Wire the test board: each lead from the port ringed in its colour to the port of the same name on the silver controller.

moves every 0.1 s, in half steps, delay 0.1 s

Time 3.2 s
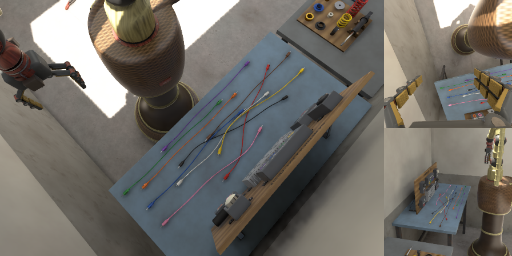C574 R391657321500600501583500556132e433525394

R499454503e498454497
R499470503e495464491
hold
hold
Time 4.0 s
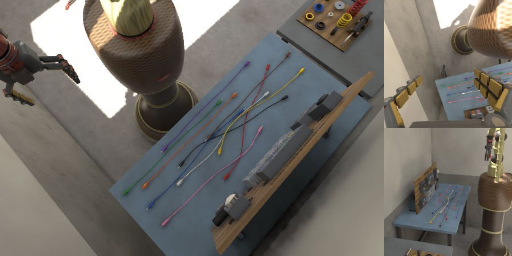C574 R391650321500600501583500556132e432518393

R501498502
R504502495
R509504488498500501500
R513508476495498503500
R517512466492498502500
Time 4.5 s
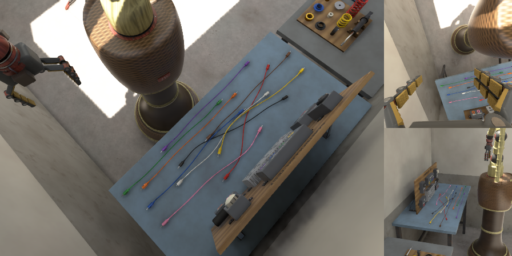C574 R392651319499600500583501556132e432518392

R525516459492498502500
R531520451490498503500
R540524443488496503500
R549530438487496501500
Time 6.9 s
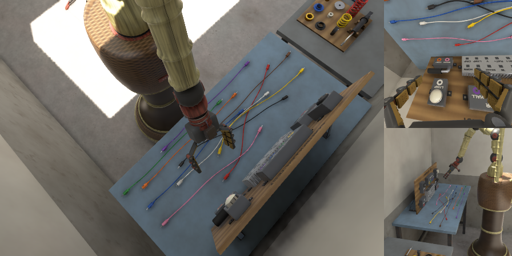C574 R519696279533577446575513565132e472548354

R594518558495490480500
R581516556496490481500
R570514554499490482500
R560510548498492485500
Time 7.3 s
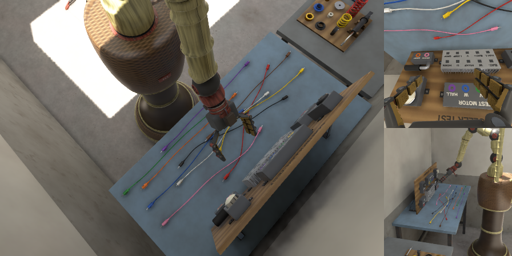C574 R536700289544571445573507568132e480553355

R546508542499494487500
R535506535501494490500
R524504525500494493500
R514500515
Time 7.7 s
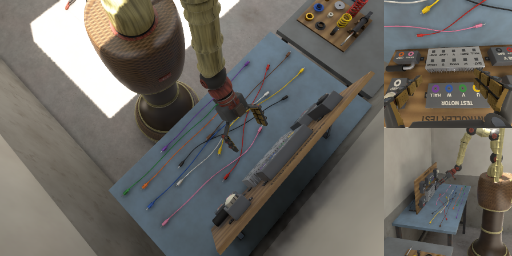C574 R548703299553567447570501571132e486557358

R505498509
R501494502501500497500
hold
hold
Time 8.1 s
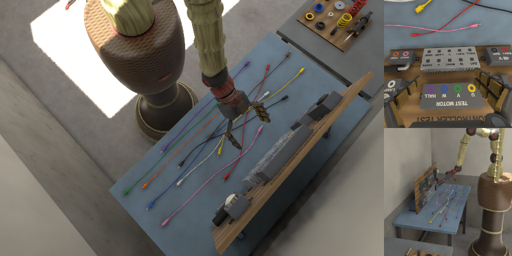C574 R549703300554566448570500572132e487558358

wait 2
R497496502
R495494503
R494492501
hold
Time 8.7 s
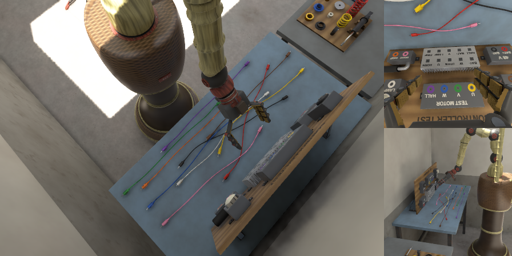C574 R549703300554566448570500572132e486557358

hold
hold
R504510507500484500460
R510522513500468500460
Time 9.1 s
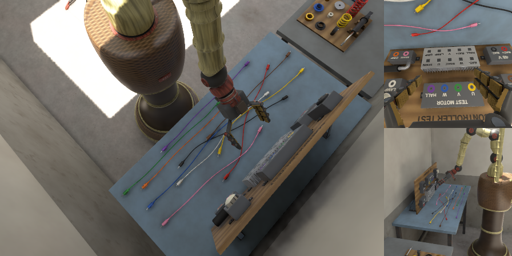C574 R549703300555566448569500572132e486558357

R513530513500458500460
R513528513501458502500
R514528515503458501500
R515528517503458501460
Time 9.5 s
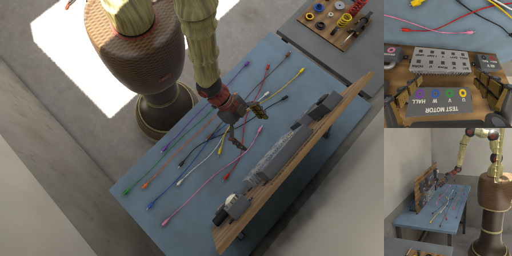C574 R552709303566566465547500588127e485563349

R515530517502458503460
R515528514502458503460
R515528514502458503460
R515528514502460503460
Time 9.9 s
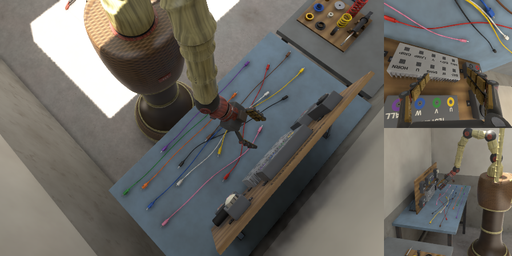C574 R556715305572568486520500598093e486568340

R515528514501460506460
R517526516501460506460
R517526513500460507460
R515528514500460507463
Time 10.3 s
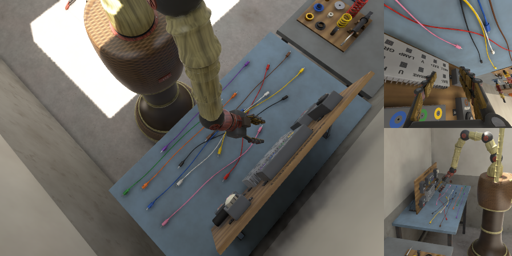C574 R560722308570571506492499600056e489574333

R517526513500460507500
R514528515498460508500
R515526514496460509500
R515528517496460509500
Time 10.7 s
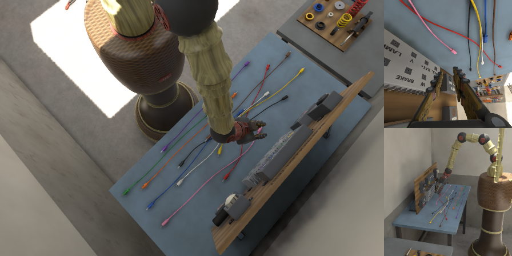C574 R563728311561576524465499594024e495580328

R515528517496460509500
R514530515495462510500
R513528513494462509500
R511528514492462510500
